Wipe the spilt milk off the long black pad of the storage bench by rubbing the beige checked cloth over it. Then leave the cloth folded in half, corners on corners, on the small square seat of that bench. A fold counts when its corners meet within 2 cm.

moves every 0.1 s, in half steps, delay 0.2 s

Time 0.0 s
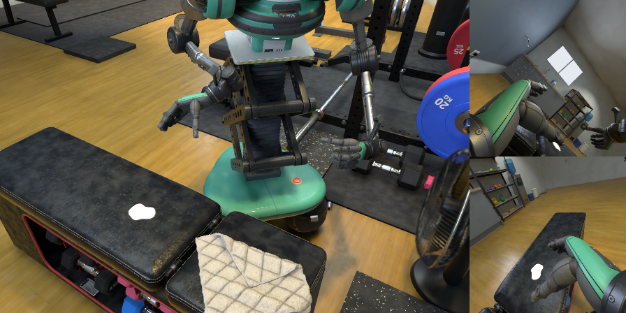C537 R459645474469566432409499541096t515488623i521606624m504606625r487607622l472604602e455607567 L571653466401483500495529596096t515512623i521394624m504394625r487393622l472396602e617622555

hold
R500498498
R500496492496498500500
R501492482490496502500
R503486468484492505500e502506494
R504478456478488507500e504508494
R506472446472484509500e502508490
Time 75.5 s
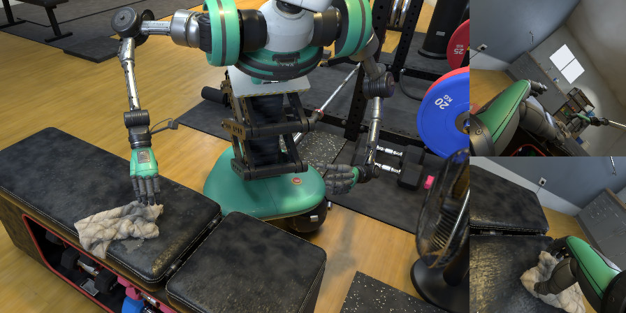C537 R439682447502600495532495406069t515504625i521590626m504588626r488587621l473587610e416589539 L571678466401483500495529596096t515512623i521394624m504394625r487393622l472396602e634644550

R496502500506462500500t500504500i500496500m500495500r500495500l499502499e504542498
R496502500506462500500i500496500l499503498e504546490
R498504502506462500500t500506500i500496500m500495500r500495500l499500498e501542486
R498504502508462500500t500504500i500496500l499507498e501538478
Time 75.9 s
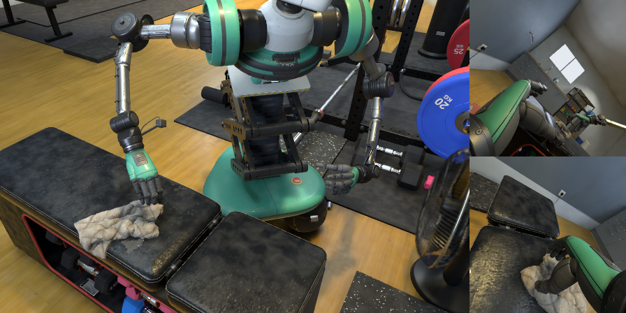C537 R439683447503600500556499417061t515508625i521585626m504582626r488582621l473583611e417597538 L571678466401483500495529596096t515512623i521394624m504394625r487393622l472396602e634644550

R496506500508464500500t500504500i500496500m500496500r500496500l499507498e499532474
R494512502504464500500t499504500i500496500r500498500l500507499
R492522504502462500500t499504500i500495500r500498500
R496534502502464500500t500504500
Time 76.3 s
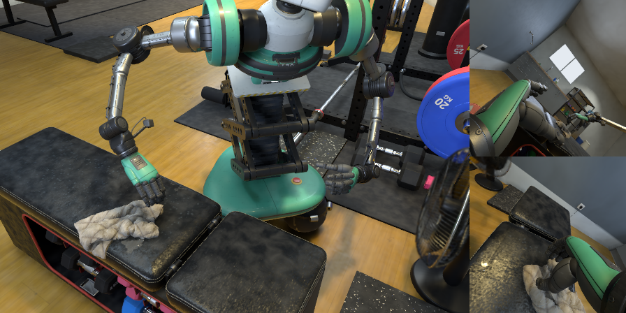C537 R438684448503600506576502436051t515513625i521580626m504577626r488577621l472589609e417604533 L571678466401483500495529596096t515512623i521394624m504394625r487393622l472396602e634644550

R498542500502468502500t500506499i500496499m500498499
R498536500500476502500t501513498i500493499m500496499
R500522500500482500500t500501500i500498500m500499500l500496500
R500510500i500502500m500501500l500489500
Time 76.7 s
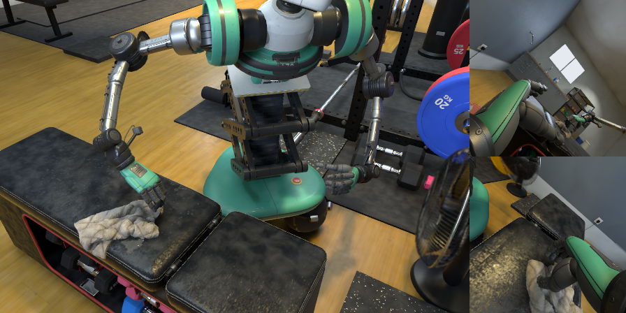C537 R437692448501600508590503457042t515518624i521575625m504575625r488576621l473590609e415606524 L571678466401483500495529596096t515512623i521394624m504394625r487393622l472396602e634644550

Rl500489500
Rl500492499
Rl499499499
R500498498t500501500r500499500
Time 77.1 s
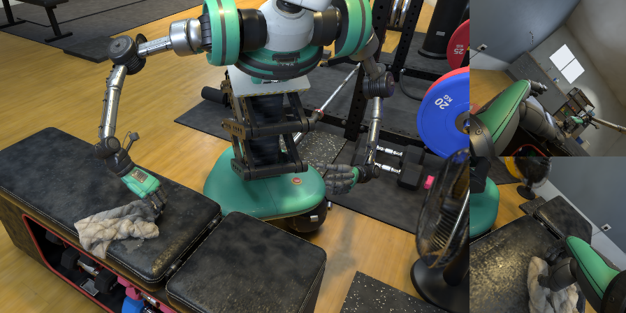C537 R437694448501600508593502462042t515519624i521575625m504575625r488576621l473578610e415606523 L571678466401483500495529596096t515512623i521394624m504394625r487393622l472396602e634644550

R501496484t500505499i500498500m500499500
R505490468t500502500i500499500r500498500l500498500
R508486446498502502500t500504499i500498500e492486450
R507488436500508502500t501510499i500495500m500497500
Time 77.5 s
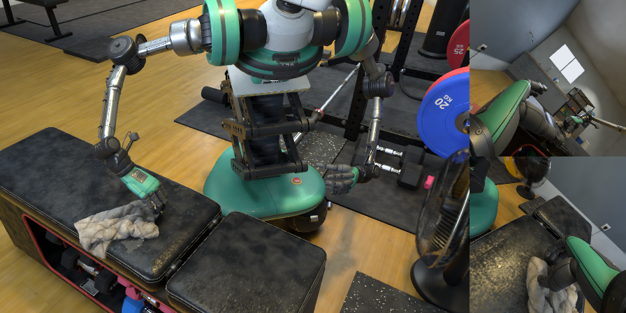C537 R437693446501600508592502462039t515521624i521575625m504575625r488575621l472578609e415606520 L571678466401483500495529596096t515512623i521394624m504394625r487393622l472396602e634644550

R506492446502518502500t500501500i501500500m499500500
R505496464502530502500t500496500i500500501m500499500
R503502476500534504500t499493501i500501500
R503504480502536504500
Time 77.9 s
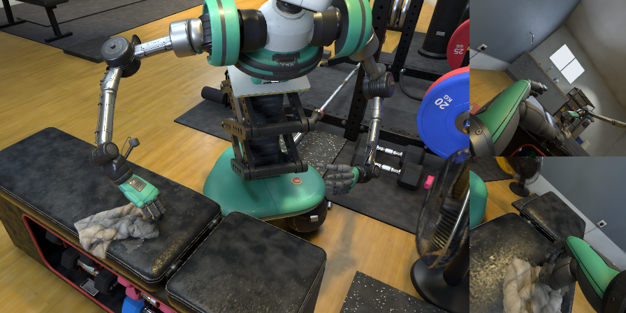C537 R439692434500600509589504454032t515526624i521573625m504573625r488574621l472576609e414603511 L571678466401483500495529596096t515512623i521394624m504394625r487393622l472396602e634644550

R503504480502536504500
R503506480502534504500
R503506480502532504500e497484486
R503506482502530502500e497482482
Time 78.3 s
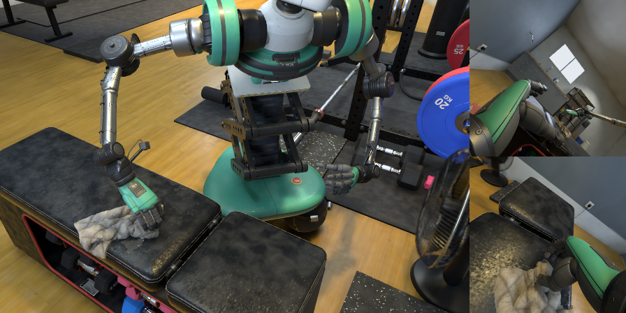C537 R439693430500599511573508432038t515520624i521573625m504573625r488574621l472576609e413602511 L571678466401483500495529596096t515512623i521394624m504394625r487393622l472396602e634644550

R502504488500524502500e498484488
R502502492500516502500
R502500496500508502500
hold
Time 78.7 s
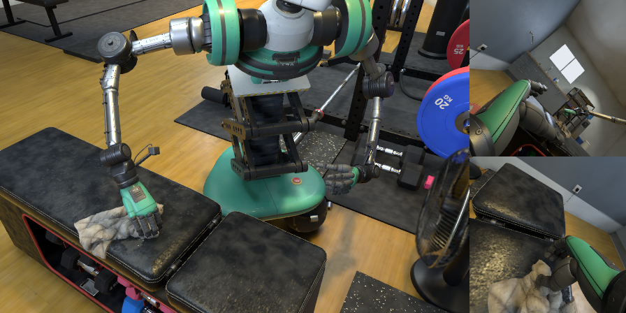C537 R440694426500599512558510419038t515520624i521573625m504573625r488574621l472576609e413598508 L571678466401483500495529596096t515512623i521394624m504394625r487393622l472396602e634644550

hold
R500498500
R500502500
R500516500
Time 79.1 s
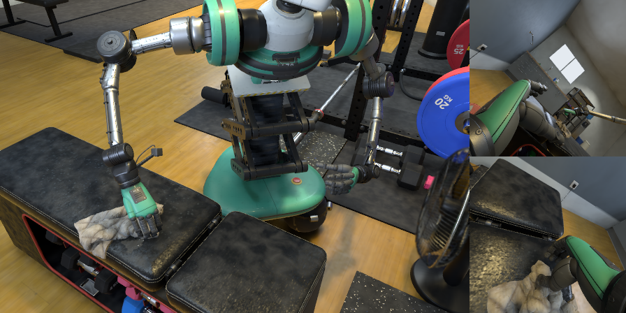C537 R440694426499599512557510418038t515520625i521573625m504573625r488574621l472576609e413598508 L571678466401483500495529596096t515512623i521394624m504394625r487393622l472396602e634644550

R500532498
R500536498
R500530498
R500518500
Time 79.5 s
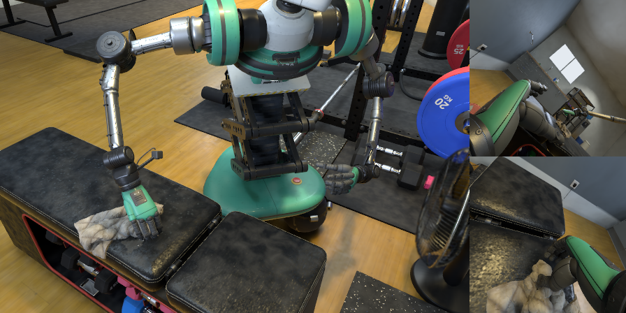C537 R440699426499599512557510418038t515520624i521573625m504573625r488574621l472576609e413597503 L571678466401483500495529596096t515512623i521394624m504394625r487393622l472396602e634644550

R498510500
R500506502
R500506502t500504500i500498501m500498501r500498500l500497500
Rt500506500i500496501m500496501r500495500l500495500
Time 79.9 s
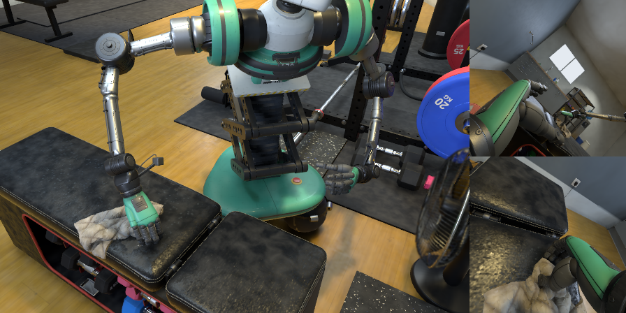C537 R440702426499599512557510418038t515520625i521573625m504573625r488574621l472576609e414597500 L571678466401483500495529596096t515512623i521394624m504394625r487393622l472396602e634644550

Ri500496500
Rt500506500i500493500m500496501r500495500l500495500
Rt500506500i500493500m500495500r500495500l500495500
Rt500506500i500494500l500495500
